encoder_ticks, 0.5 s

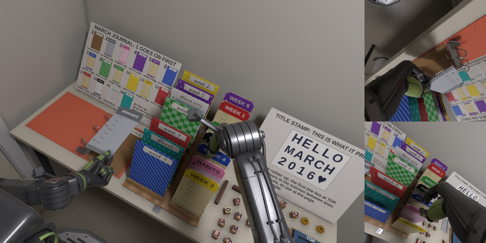R joints 80 74 -65 116 76 -77 44, 459 -316 277, -8 10 -99, 100 -1 -8, 16, tips 15 31 124, 24 62 125, 7 62 125, -10 40 66, -22 39 59. L joints 7 10 -67 118 143 82 69, 381 -18 91, 100 -1 4, -4 17 98, 0, tips 15 -39 124, 23 -50 125, 7 -50 125, -10 -43 56, -22 -41 51. Torso joints 460. Base. Camera 62 -296 824, 62 13 -77, 42 -89 19
2956,2891,1311,3365,2913,1167,2548,16,15,31,124,24,62,125,7,62,125,-10,40,66,-22,39,59,2133,2157,1283,3391,3673,2980,2835,0,15,-39,124,23,-50,125,7,-50,125,-10,-43,56,-22,-41,51,460,0,0,2048

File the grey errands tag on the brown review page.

2916,2925,1298,3372,2889,1224,2531,16,15,32,124,24,62,125,7,62,125,-10,40,65,-21,39,60,2122,2161,1302,3367,3709,2954,2845,0,19,-72,106,18,-31,116,4,-35,115,-10,-43,56,-21,-41,51,460,0,0,2048
